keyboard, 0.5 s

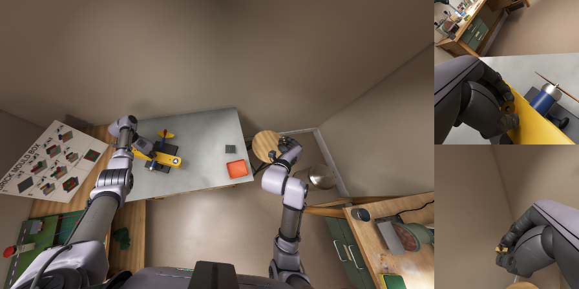R 287 573 245, -1 56 83, 97 -20 14, 1, tips 15 37 124, 21 52 125, 5 53 125, -11 45 120, -28 49 110. L -396 822 257, 0 100 0, -83 0 56, 18, tips 15 -31 124, 22 -63 125, 5 -64 125, -12 -43 56, -28 -40 51. Base. Camera 984, 0 93 36, 100 0 0

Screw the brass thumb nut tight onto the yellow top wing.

R> x1 L> q15 z4 thumb 0 13 2 index 0 -7 1 middle 0 -8 2
